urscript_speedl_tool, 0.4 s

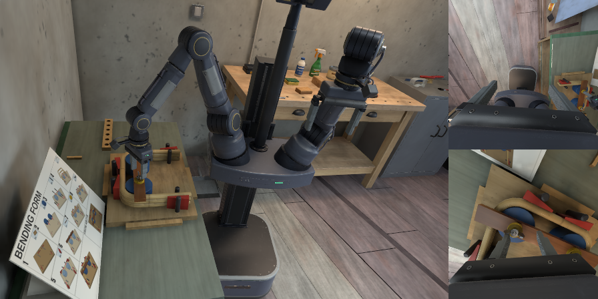R -207 725 899, 1 100 1, -71 0 70, 56. L 346 342 713, 0 100 0, -100 0 -9, 110. Base. Camera 1601, 9 54 84, 99 -16 0

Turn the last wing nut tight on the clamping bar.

speedl(in_tool([0.009, -0.002, 0.000, 0.00, 0.00, 0.00]), a=5) # right
rq_move(124) # right
speedl(in_tool([0.000, 0.000, 0.000, 0.00, 0.00, 0.00]), a=5) # left
rq_move(0) # left
set_base([0.000, 0.000, 0.000])
